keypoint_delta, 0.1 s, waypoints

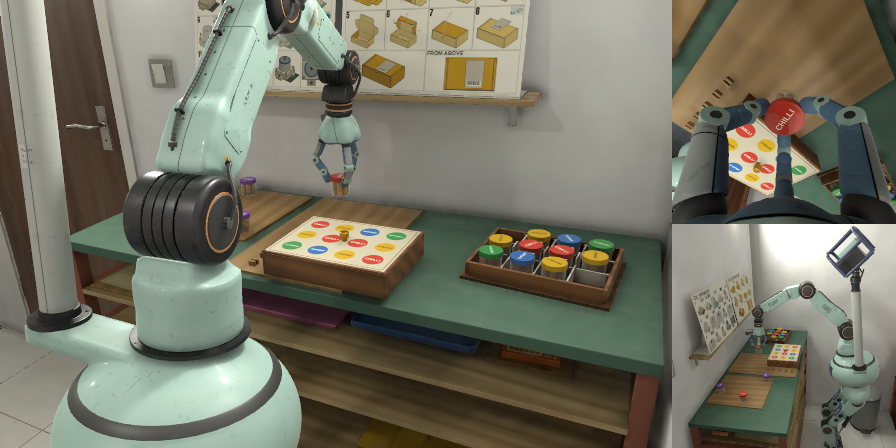R -10 399 1275, -3 100 6, 99 4 -15, 40, tips 0 -27 146, 25 14 146, -24 14 146. Base. Camera 535, -2 37 93, 100 5 0

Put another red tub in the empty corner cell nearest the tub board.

R551499479516502496488500502t500513495i482490492m518490492 B500500500
